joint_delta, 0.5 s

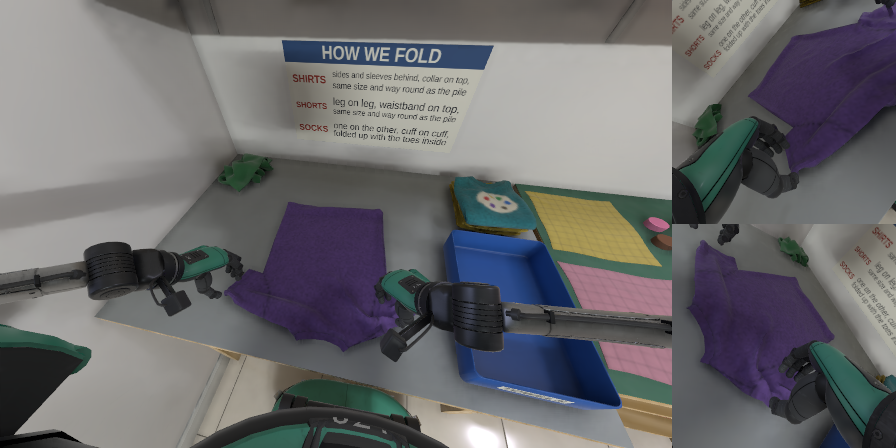R joints 77 57 -105 142 28 -62 65, 314 -69 56, -4 -3 -100, 83 56 -5, 39, tips 15 20 124, 21 73 125, 4 73 125, -12 73 122, -28 76 109. L joints 51 105 -82 139 45 -27 36, 318 303 53, -4 2 -100, -92 39 4, 38, tips 15 -20 125, 21 -73 125, 4 -74 126, -12 -74 122, -27 -76 110. Torso joints 259. Base. Head 9 43. Camera 128 12 528, 64 11 -76, 15 -99 -2

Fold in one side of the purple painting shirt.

R598435574442700551339501t500500500i499500500m500500500r500500500l500500500 L501395707385912387078501t500500500i500500500r500500499 B500500500 E499500
